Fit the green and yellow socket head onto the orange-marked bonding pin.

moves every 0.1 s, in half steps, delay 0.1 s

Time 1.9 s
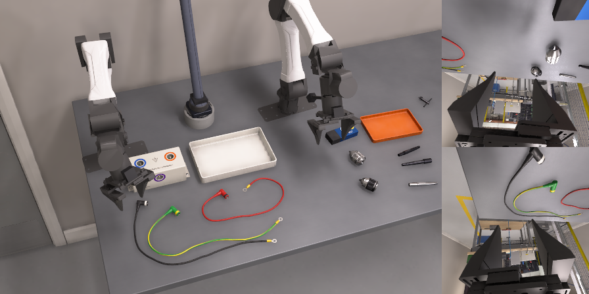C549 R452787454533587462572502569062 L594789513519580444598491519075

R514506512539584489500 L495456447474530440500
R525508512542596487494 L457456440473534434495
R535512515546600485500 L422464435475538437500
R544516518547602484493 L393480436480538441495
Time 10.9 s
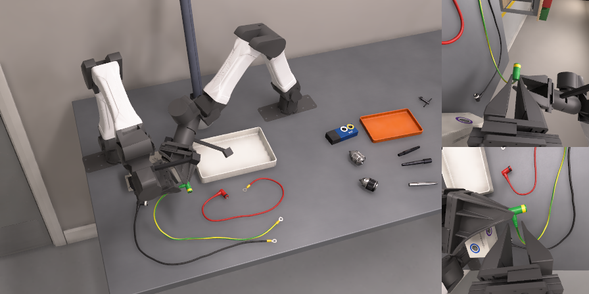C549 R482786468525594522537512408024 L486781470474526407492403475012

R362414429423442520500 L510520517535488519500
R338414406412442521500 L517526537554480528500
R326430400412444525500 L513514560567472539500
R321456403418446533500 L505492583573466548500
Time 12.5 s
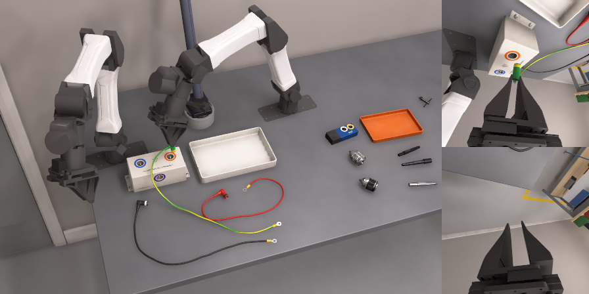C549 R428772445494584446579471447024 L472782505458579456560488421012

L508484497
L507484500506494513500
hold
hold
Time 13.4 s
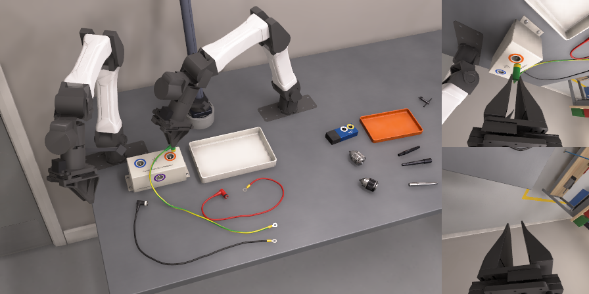C549 R428772445494584446579471447024 L473783505454580462565501424012

L481538494
L483532493503500505500
L485530493
hold
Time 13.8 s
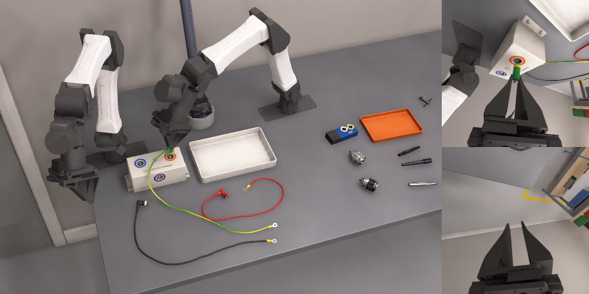C549 R428772445494584446579471447024 L471785504452579461564502423012

hold
hold
hold
L496536501508500497500
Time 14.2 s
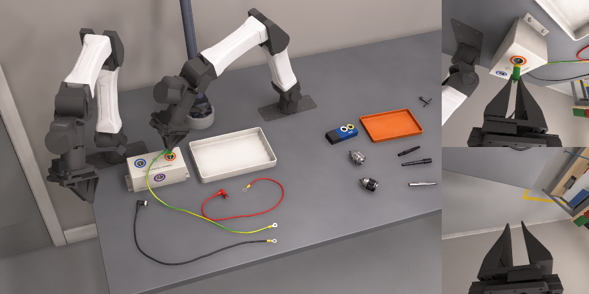C549 R428772445494584446579471447024 L470786504451578461564502423012

L497548502508500494500
L498554501510500493500
L501554502510498493500
L511556509512500489500
L528566522516500484500
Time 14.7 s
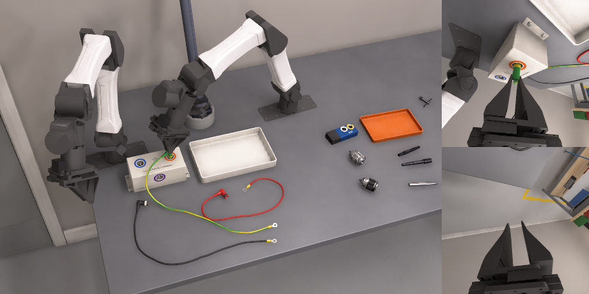C549 R428772445494584446579471447024 L470789504453580463564502423012

L552592539522500472500
L578620558528500460500
L605642575536500447500
L634664592544500434500
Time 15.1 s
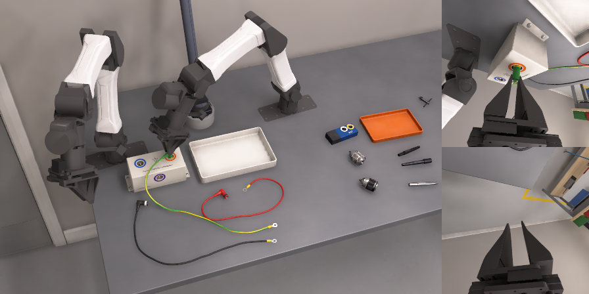C549 R428772445494584446579471447024 L470790504453580463564502423012

L659684608555500422500
L684702625563500409500
L709714643574500396500
L731724657580500385500
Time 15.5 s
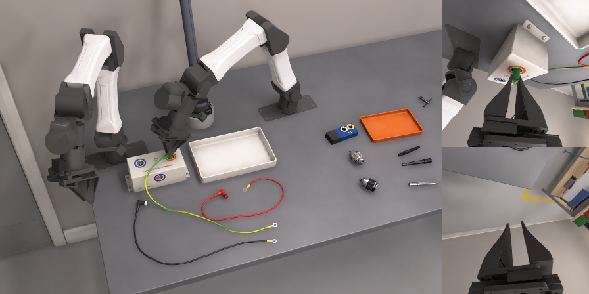C549 R428772445494584446579471447024 L470793505452579463563502423012

L748730670587500377500
L761728678589500373500
L756728674
L745714667582498381500
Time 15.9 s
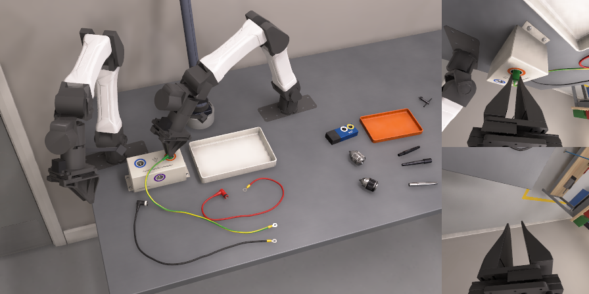C549 R428772445494584446579471447024 L471796506453581464563502422012

L724702650575498391500
L698688632567498401500
L673672613559498414500
L647656594552498424500
L624644579544498434500
L600628562535498446500
L580606547529498458500
L563590537522500465500
L560586536521500468500
L560588536
hold
hold
L537558521514500478500
L515524504504500492500
L495486489496500505500
L477452477487500516500
L465426471483500524500
L457408467479500529500
L454406466478500531500
L455406468
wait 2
L472442478487500519500
L489474488494500509500
L495490493498500504500
L500500497500500500522
L502502499
L500502497500500500500
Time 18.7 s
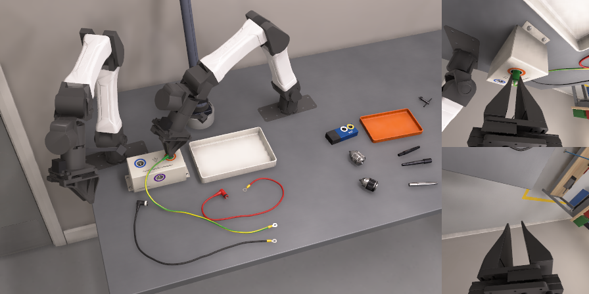C549 R428772445494584446579471447024 L470792504451578461564502423014

hold
L503498498500500500504
L506486501
L511466505500500500505
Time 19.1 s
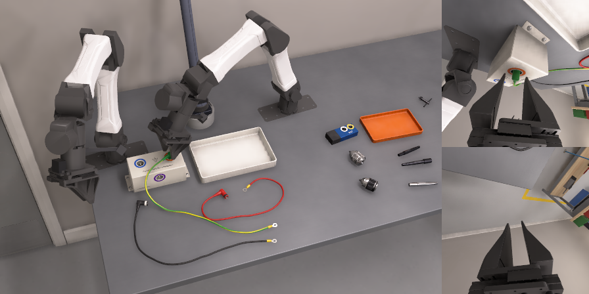C549 R428772445494584446579471447024 L470792504451578461564502423038

L520438511
L529406516500500500504
L529372521
L530348525495500506503
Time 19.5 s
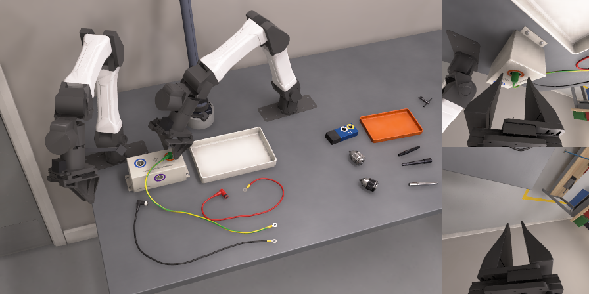C549 R428772445494584446579471447024 L472791505453580462564502423047

L531352527
L538376529
L537412528
L533444526
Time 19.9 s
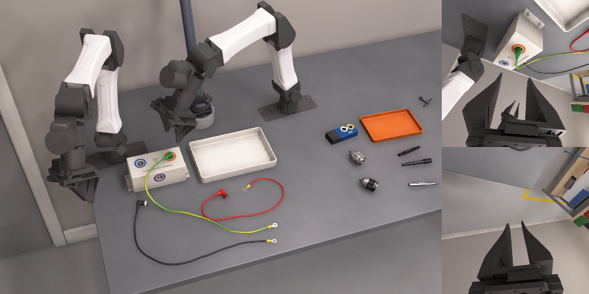C549 R428772445494584446579471447024 L474772507449576460564502423050

L525464519
L518474514
hold
hold
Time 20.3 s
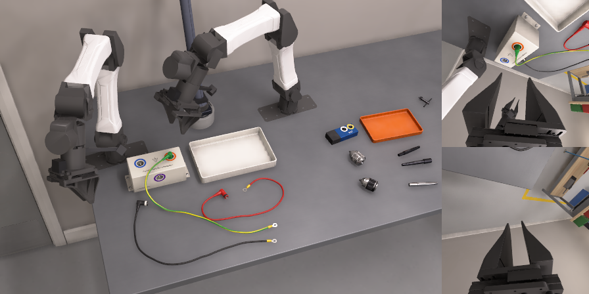C549 R428772445494584446579471447024 L477769509452579461564502423050

hold
hold
hold
hold
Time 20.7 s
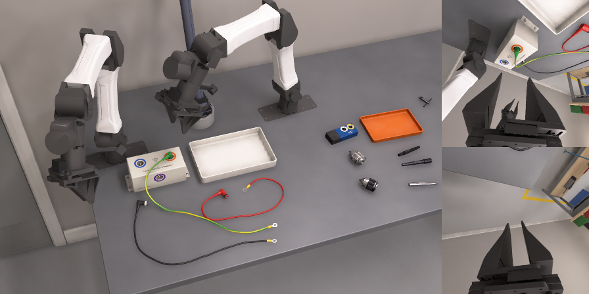C549 R428772445494584446579471447024 L478769510452579462564502423050

hold
hold
hold
hold
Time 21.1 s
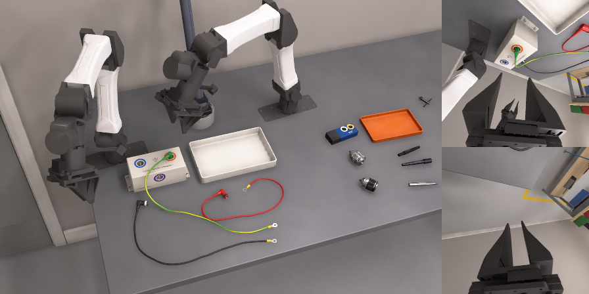C549 R428772445494584446579471447024 L478769510452579462564502423050

hold
hold
hold
hold
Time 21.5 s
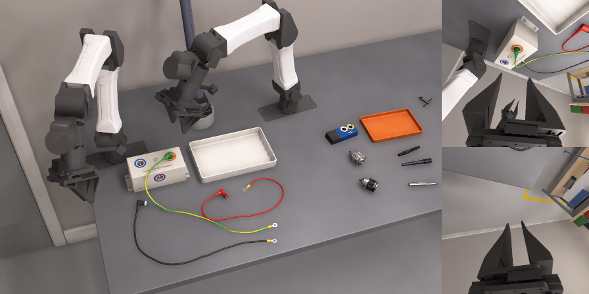C549 R428772445494584446579471447024 L478769510452579462564502423050

done
